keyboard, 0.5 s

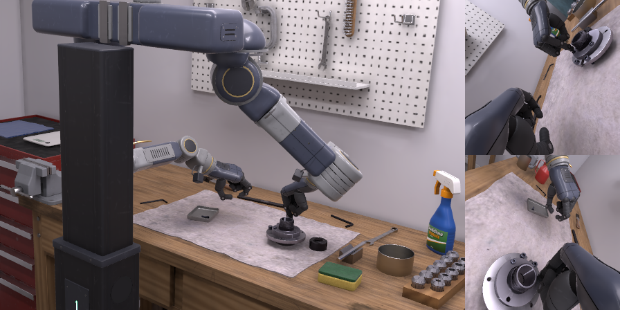R 197 616 1626, 0 100 0, -67 0 75, 0, tips 21 44 80, 17 46 124, 6 44 74, -10 40 66, -22 39 60. L 39 605 1757, 24 91 34, -96 27 -4, 8, tips 17 -30 106, 18 -64 108, 7 -43 74, -10 -40 66, -21 -39 60. Base. Camera 677, 1 26 97, 100 -4 0

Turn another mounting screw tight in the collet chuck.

R> a3 r1 e51 index -1 2 0
